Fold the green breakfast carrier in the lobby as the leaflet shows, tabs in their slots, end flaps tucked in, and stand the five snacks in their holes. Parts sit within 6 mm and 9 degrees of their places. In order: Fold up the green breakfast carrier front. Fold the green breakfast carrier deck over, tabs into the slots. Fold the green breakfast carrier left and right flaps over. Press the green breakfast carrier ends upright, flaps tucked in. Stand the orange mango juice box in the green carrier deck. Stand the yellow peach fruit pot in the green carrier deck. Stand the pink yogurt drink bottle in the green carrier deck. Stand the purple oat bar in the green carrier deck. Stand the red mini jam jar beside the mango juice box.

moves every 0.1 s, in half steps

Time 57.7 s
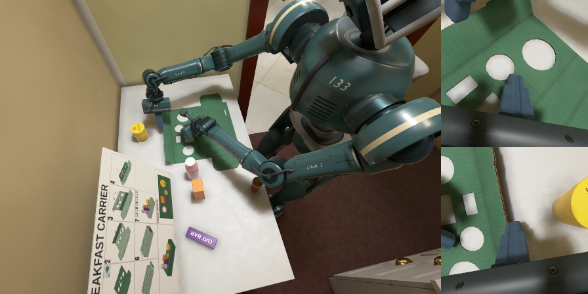C559 R438687388503592461402494480000e504638442 L463693393449571549569499573000e546645317

R541488511504500484500
R547496511
R553510514
R551524514
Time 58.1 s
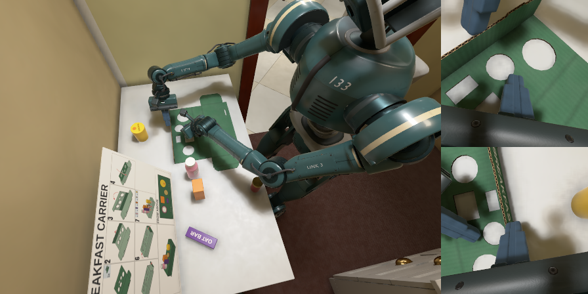C559 R447685390506592461402498480000e507639448 L463693393449571549569499573000e546644317

R547540513
R537552510
R523558509
R511554505
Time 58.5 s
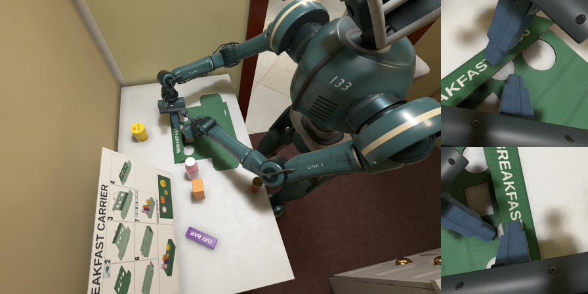C559 R454691392507592461402499480000e513642453 L463693393449571549569499573000e546644317

R504540504
R496522502
R492502501
R486482500 L495538489
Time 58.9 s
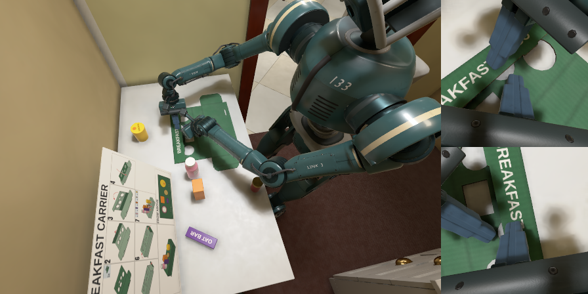C559 R455692392508592462402500480000e513642453 L463693393449571549569499573000e546645317

R472468497e481492486 L495528489
R456466493 L497514490
R443482488 L497494490
R437494485 L497478490
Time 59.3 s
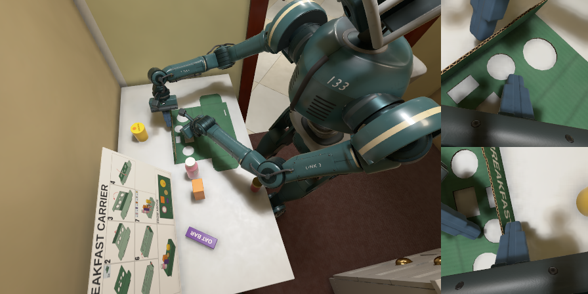C559 R445687390508592462402500480000e507640448 L462692392450573547568499573000e545644316

R457498487 L498476498
L500488500
hold
hold
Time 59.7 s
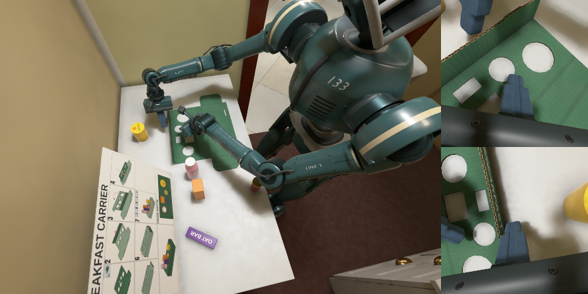C559 R441686389508592462402500480000e504638443 L462689392450573547568499573000e545644315

hold
hold
hold
R502500500
hold
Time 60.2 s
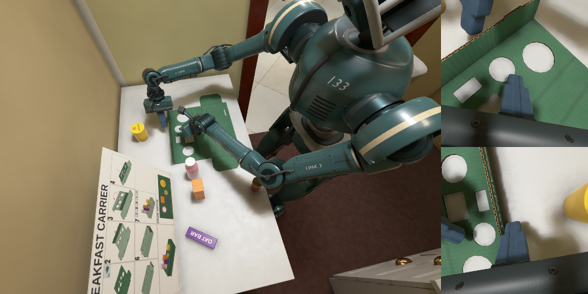C559 R442686389508592462402500480000e504638443 L462689392450573547568499573000e545644315

hold
R500500500
hold
R503502490 L504490498500502500540
R505508468 L511470493500508500540
R509512451 L528458481500514500540
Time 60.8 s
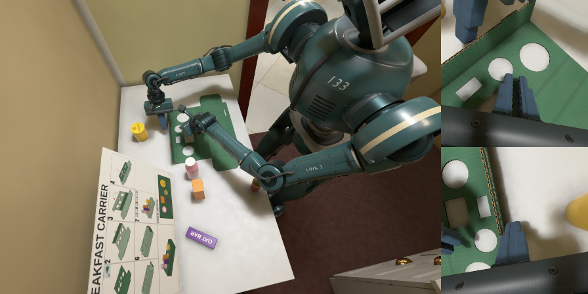C559 R442687385508592462402500480000e504638442 L464685391452573549571500571012e544643313

R510514445 L552464463500522500540
R510514445 L572476452500526500540
R510514445 L582486447500528500540
R510514445 L584492445500530498540
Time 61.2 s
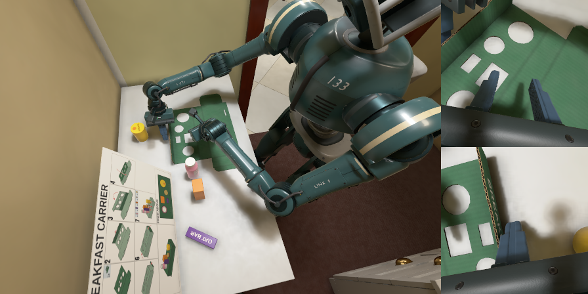C559 R444690373508592462402500480000e503640436 L479680381461573556582500557048e549646296

R510514445e500512462 L584498445500530498540
R507510456 L584502445500530500540
R505506476 L584508445500530500540
L583512445500530498500
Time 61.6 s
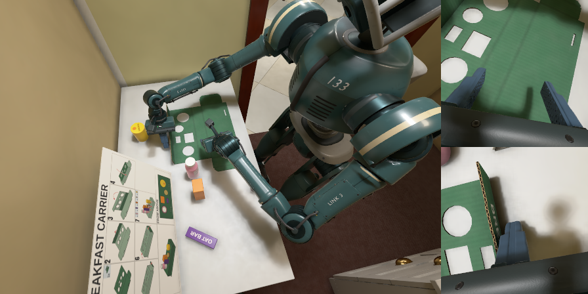C559 R446692366508592462402500480000e503642430 L496681369474573563592500538084e558646279

L582518447500530498500
L571528453500526500500
L550538467502520500500
L528536481502514498500
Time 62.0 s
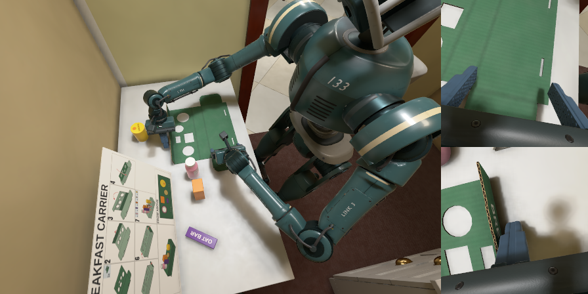C559 R446692366507592462402500480000e503642430 L509686361485573567597500522102e567645268

L513522491
hold
hold
hold
R500510498 L498514502498502502500
